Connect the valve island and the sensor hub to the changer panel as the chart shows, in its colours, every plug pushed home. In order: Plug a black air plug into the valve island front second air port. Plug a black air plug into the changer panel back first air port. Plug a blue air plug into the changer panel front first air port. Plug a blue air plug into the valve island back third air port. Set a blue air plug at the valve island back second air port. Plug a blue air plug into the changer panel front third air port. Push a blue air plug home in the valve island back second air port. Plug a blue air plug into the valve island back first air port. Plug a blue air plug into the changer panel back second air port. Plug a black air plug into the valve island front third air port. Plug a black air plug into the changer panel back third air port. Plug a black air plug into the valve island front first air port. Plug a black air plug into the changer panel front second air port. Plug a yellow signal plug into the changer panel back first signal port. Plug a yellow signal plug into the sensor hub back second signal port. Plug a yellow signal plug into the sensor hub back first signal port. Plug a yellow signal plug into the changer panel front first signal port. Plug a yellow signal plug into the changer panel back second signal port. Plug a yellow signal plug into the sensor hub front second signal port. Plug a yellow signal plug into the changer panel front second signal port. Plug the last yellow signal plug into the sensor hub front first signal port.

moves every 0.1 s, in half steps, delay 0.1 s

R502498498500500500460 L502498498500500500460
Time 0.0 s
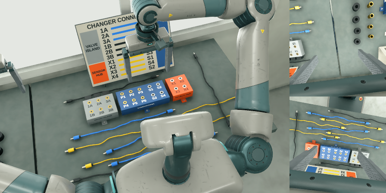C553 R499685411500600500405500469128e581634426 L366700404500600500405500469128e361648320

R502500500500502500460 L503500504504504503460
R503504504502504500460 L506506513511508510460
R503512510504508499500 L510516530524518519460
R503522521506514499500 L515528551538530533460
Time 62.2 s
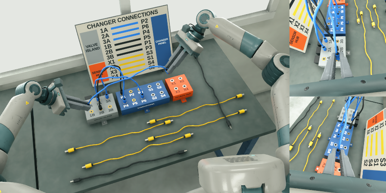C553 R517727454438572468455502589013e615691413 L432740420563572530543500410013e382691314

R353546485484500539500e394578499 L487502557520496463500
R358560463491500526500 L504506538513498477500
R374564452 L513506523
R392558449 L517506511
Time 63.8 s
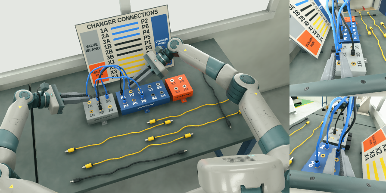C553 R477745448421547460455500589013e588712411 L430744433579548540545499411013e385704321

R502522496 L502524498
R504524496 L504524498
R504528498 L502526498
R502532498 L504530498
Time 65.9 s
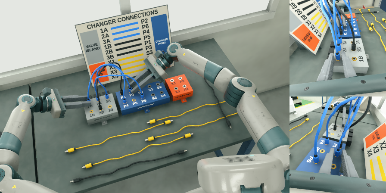C553 R477751448421546460455500589024e587716411 L430751433579547540545500411024e386707322

R573456532 L473478483
R600442545502500498500 L465472470498498500500
R621434554506498496500 L464468456496496502500
R635434561514494495500 L477470433490490504500
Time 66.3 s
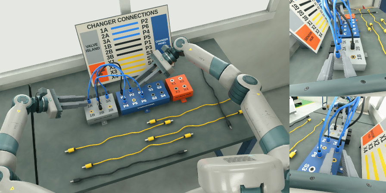C553 R486746453421547460455500589024e592713412 L427749431579547540545500411024e385706320

R643440563524490491500 L497472408482484507500
R641452561533486486500 L527478391472478509504e465454394
R635466557541482482500 L562482387465472510500e469448392
R622480552547480478500 L595490395461470512500e480450417
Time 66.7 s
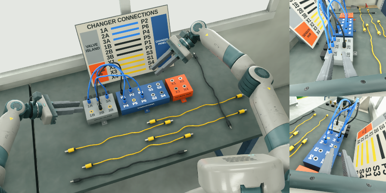C553 R505737462424552462452494588024e600703413 L424745421575551541551495414026e379701306

R606494547549478476500 L618496412459468512500
R590502544549476476500 L635498433459468512500
R580510544547476476500 L645502449459468512500
R570514543545476476500 L652504461459468512500
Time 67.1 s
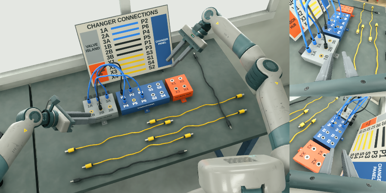C553 R525734472436571471440477576024e604694414 L441744404563566541567481428028e377693295

R562514543543474476500 L656506472459468512500e527452607
R556514541541474476500 L657506480459468512500e541442634
R552516541539474476500 L659506486461468510500
R548518540537474478500 L659506490461470510500
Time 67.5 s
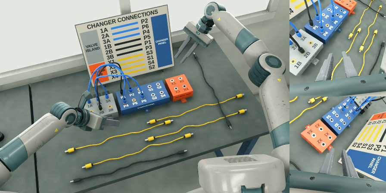C553 R535737479449584482427468560024e605689414 L466745400551579534580471447028e380686309

R546520540537474478500 L660506494463470512500
R544518540537474478500e498484502 L660508496463470512500
R542520540537474478500e504484500 L660510498463470512500
R540520540535474478500e506492496 L660510502463472510500
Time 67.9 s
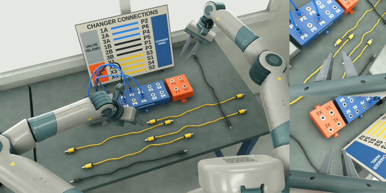C553 R541740485459591492417467544024e605687413 L488747399542587526588468465028e393677336

R538522540535474480500e510498498 L662510502465472510500
R536520540535474480500 L662510504465472510500
R536520538535474480500 L662510504465472510500
R534520538535474480500 L662510506465472510500e677488605
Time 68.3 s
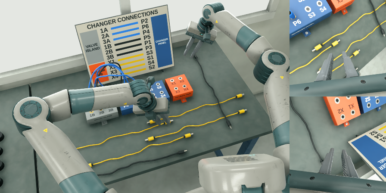C553 R548744493472596507407471522024e608685413 L516749400533594512594469488028e417670361

R532520538535474480500 L662510508465474510500
R532520538535474480500 L662510508467474510500
R530520538533474480500 L662510508467474510500
R530520538533474480500 L662510508467474510500
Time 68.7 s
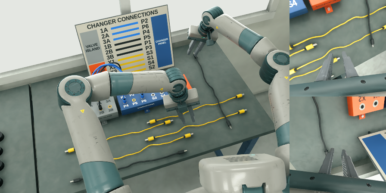C553 R554748500480596522402479504024e613685413 L542751402526596497596474509028e446668377

R528520535533474480500 L660510510468474508500
R526518533533476480500 L652508509470474509500
R525516529529478481500 L636508509474478507500
R517512523523482485500 L608504505480482507500
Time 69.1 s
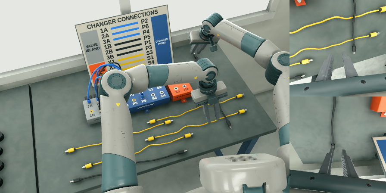C553 R559751506487592537401491487024e618687412 L568753405522596482595483527028e475673385

R511508517516486491500 L576504502486486503500
R506504510510492494500 L546500500492492502500
hold
hold
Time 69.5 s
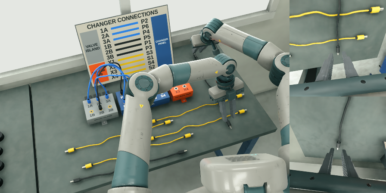C553 R561753510489588546403499478024e621688412 L583754406521594474593489536028e493678385

hold
R500498496 L500498498
hold
R500500496 L500502498
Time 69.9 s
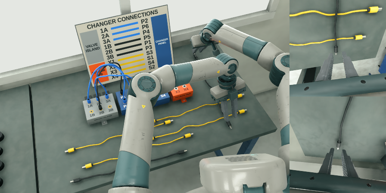C553 R561754510489588546403500477024e621688412 L584754406521594473592489537028e494678385

R498512496502500500500 L498514498
R498528496504500500500 L496530500
R498542496 L496544500
R498548496 L496548500
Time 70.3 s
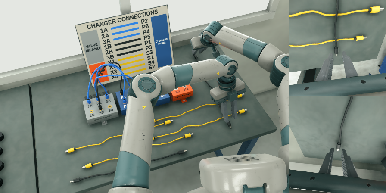C553 R561755510489588547403500477024e622689412 L584755406521594473592489537028e495680385

R498538498 L498542498
R498528496 L498530498
R498514496
R498506496500500500476 L498506498502498500472
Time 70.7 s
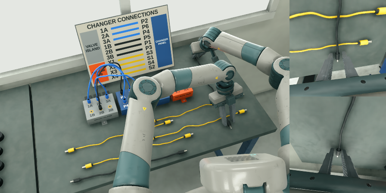C553 R561763510489587548403500477024e622692412 L584763406521594473592489536028e495684386

L498502498
hold
L498502498500500500500
hold
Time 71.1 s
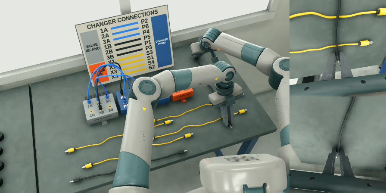C553 R561764510489587548403500477013e622693412 L584764406521594474592489537013e494684386

L498500498
R498496498 L498496498
R500482498 L500484496
R498466498498502500500 L494468496502500502500
R487444487490508507500 L468446494512498507500
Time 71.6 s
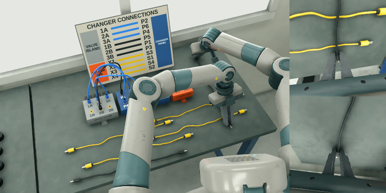C553 R561764510489587548403500477013e622693412 L584764406521594474592489537013e495684386

R469432470477518513500 L432432491523496513500
R452432454465528520500 L395430487535494520500
R439438441455534526500 L369436486541490526500
R431448435448538529500 L352446487545490528500
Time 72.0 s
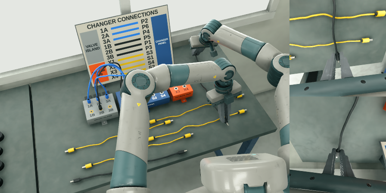C553 R558755507487591540401492485013e618688412 L576755406516597484592491538013e487672385

R429456430446540531500 L346454488549488530500
R426462426446540531500 L344460490548488532500
R424464424444540531500 L342462492550488533500
R422468424444540531500 L340464496550488533500e467390438
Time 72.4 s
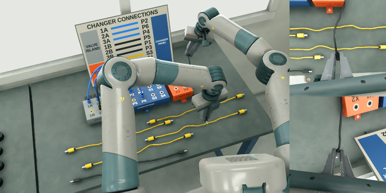C553 R547747497478596516404476511013e608686413 L552747404501599511591495542013e475649377

R420470422444540533500 L338468498550488533500e475402439
R416474422444540533500 L336470502550488533500e483418445
R414476420444538531500 L336472506550488533500e488436453
R410478419442538531500 L337474514550488533500e492456466
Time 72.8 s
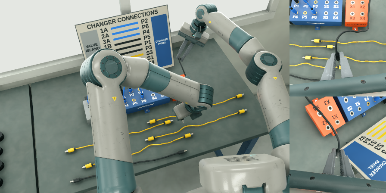C553 R535743485462592494415468541013e600687414 L527742403482591537589498546013e470633367

R406478419442536529500 L335476520550486533500e487480481
R404482419440536529500 L336480528548486532500e453526510
R400482421440534529500 L336484534548488532500e412578536
R396488421440532529500 L338488542547488530500e378618546
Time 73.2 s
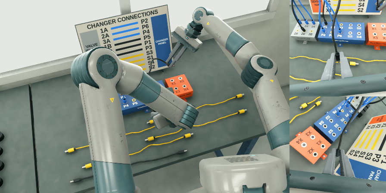C553 R520739472445580476431473567013e598692414 L501738406465574557585500552013e466627363

R394490421441530527500 L337494550547488530500e382622540
R392496419445528525500 L343500560543488528500e393608525
R396502421451524522500 L351506567539490526500e399600511
R407510433465518518500 L374514572529492519500
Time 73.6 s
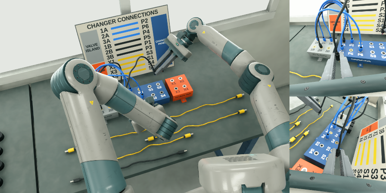C553 R503738460429561464447489584013e598702414 L475737413451552570582500557013e448644368

R422518448477512513500 L398524573519496513500e420574496
R442520463 L429524563e438564495
R463516476 L454520546e450552494
R481508485 L475512525e470536497
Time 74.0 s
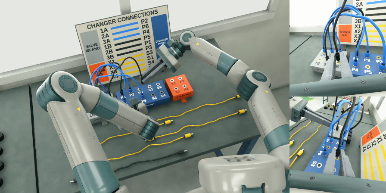C553 R491741452422550461455499589013e598710412 L459740423445539574580500560013e435655367

R492502492500500500500 L489504511
hold
hold
R502498498
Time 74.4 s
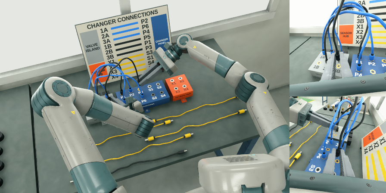C553 R487742450422548461455500589013e597712412 L454742428445537574580500560013e431659367

hold
hold
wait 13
R498506502 L498508494504500502500
R498516504500500502500 L496518492506500502500
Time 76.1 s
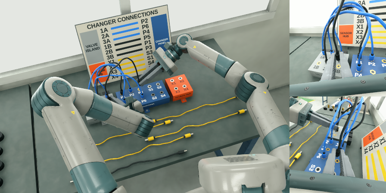C553 R487742450422549461455500589013e597711412 L454742428445537574580500560013e431659367

R498524504 L496526492
R498526502 L498528496
R500524498 L500526498
R500522496502500500500 L500526498
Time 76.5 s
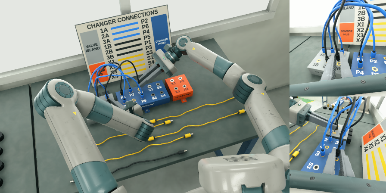C553 R487746451422548461455500589013e595713412 L454746427444535575580499560013e431663368

R500524496 L500526498500500502500
R500526498 L500526498e511522513
R500530496 L500532498
R500534498 L500534500
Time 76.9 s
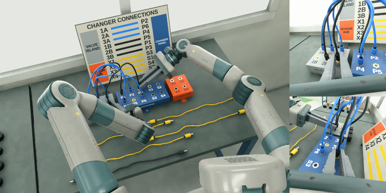C553 R487749451421548461455499589013e595715411 L454750427444534576580500560013e432667370

R500530496 L500532500
hold
R500516498 L500514500
R500504498 L500508498
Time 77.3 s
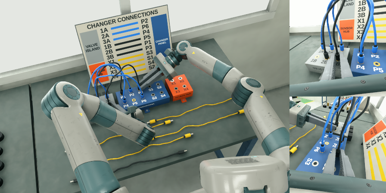C553 R487751451420547461455498589013e594717411 L454751427443531576580500560013e433669372

R500500498 L500504498
R500498496 L500500498
hold
hold
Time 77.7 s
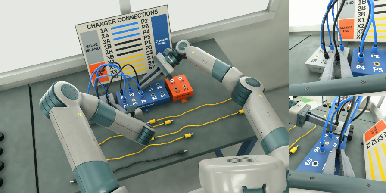C553 R487751451421547461455499589013e594716411 L454751427443533575580500560013e432669371

hold
R500498496500500500511 L500500498498500498511
hold
hold
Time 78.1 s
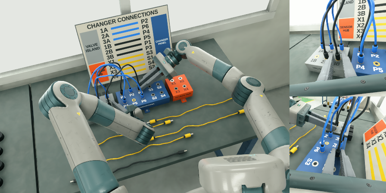C553 R487751451421548461455499589024e594716411 L454751427444535575580500560024e432668371

L500498498
R504496498 L502498496
R514490505 L509492488
R528482509500500498500 L517486473e512494505
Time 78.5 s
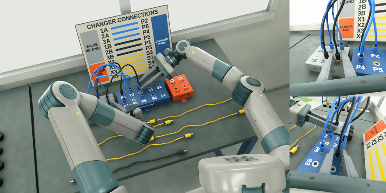C553 R487751451421548461455499589024e595716411 L454751427444535575580500560024e432668370

R555468513502500494500 L533476448492504502500e514478501
R580458508505502488500 L542468426482508503500e512460495
R589458486509502478500 L532472415464516506500e491434474
R584468462512504469500e598436503 L516478419448524507500e464420448
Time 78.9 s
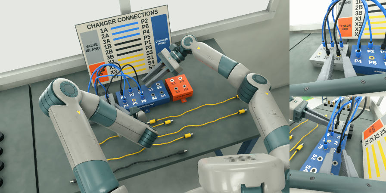C553 R494748453423550461455500589024e600713412 L458749421445538575581502558024e433665370

R569482439514504461500e590430500 L498490426437530509500e422438426
R558494427514504457500 L483496431431532511500e388472412
R548500418516504455500 L475504433431536511500e373502404
R544504414516504453500 L469504434433538511504e379510402
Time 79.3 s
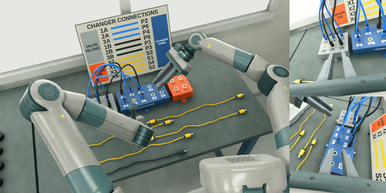C553 R507744444435569469458502591024e616703412 L459746407454560565588525539024e424655361

R540506410516504453500 L467506430435540509500e399498403
R539508406516506453500 L466506424437542509500e411500405
R537510404516506453500 L464506418437544509500e420506408
R535512404516506451500 L460508414439546509500
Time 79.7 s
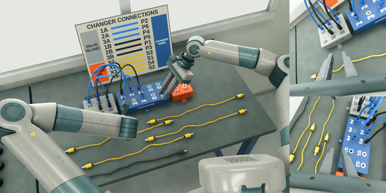C553 R513745430454586478462503592024e622690411 L453747396463579549592538508028e407655345

R533512401516504451500 L458508414439548509500
R531512401516504451500 L456510412439548509500e447518429
R531512401516504451500 L456510412439548509500e455522440
R529512401516506451500 L454510412441548509500
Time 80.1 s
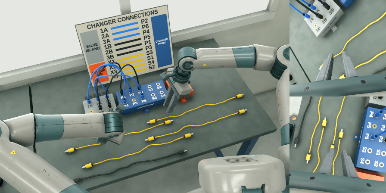C553 R518747414478597488465504594024e618677411 L447749382469591529587539471028e397656331

R529514401516506451500 L452510412441548509500
R529514401518506451500 L452508412441550509500e478520467
R529514399518506451500 L452508412441550509500e479528475
R527512401518504451500 L452508414441548509500e485528485
